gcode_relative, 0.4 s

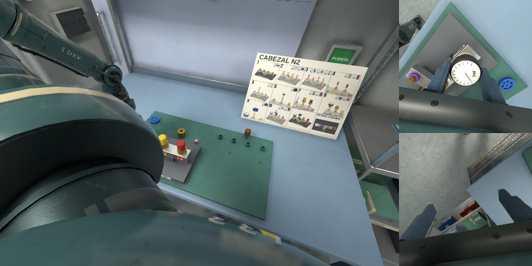R 358 -214 330, 0 0 -100, 0 100 0, 110. L 199 569 123, -1 1 -100, 55 84 0, 49. Base. Head 47 46. Camera 84 59 558, 47 51 -72, 73 -68 0

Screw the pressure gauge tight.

T2 G91 G1 X-0.2 Y-0.4 Z-0.1 A-0.7 B-0.1 C-50.8 S43.0
